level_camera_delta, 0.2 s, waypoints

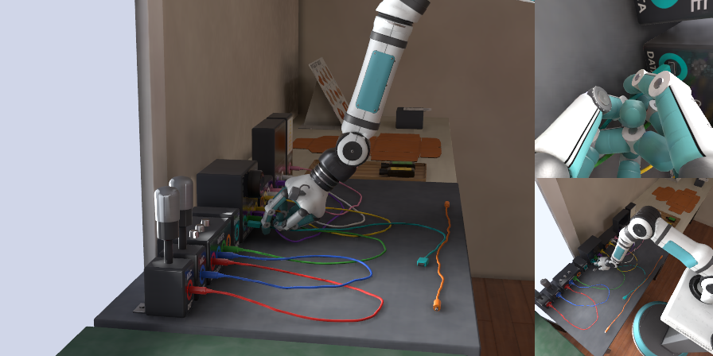R 10 495 1730, -67 74 9, -10 -21 97, 17, tips 0 15 122, 13 -4 146, 8 12 147, 16 -12 101, 23 8 78. Base. Camera 519, 0 21 98, 100 0 0

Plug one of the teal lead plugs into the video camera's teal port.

R498497499501505504510t500513478i500500501m500500500r496495492l498499515
